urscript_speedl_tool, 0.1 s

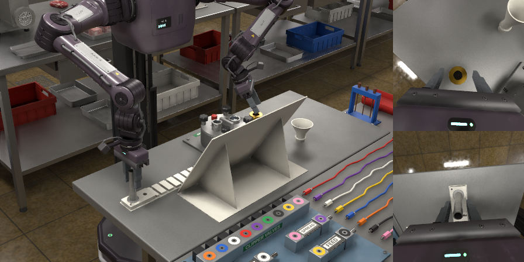R -178 928 1362, 0 100 0, -67 0 74, 38. L 250 959 1937, 49 87 -9, -18 0 -98, 70. Base. Camera 1013, 1 49 87, 100 -1 0

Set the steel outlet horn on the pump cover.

speedl(in_tool([0.000, 0.000, 0.000, 0.00, 0.00, 0.00]), a=5) # right
rq_move(255) # right
speedl(in_tool([0.000, 0.000, 0.000, 0.00, 0.00, 0.00]), a=5) # left
rq_move(94) # left
set_base([0.000, 0.000, 0.00])
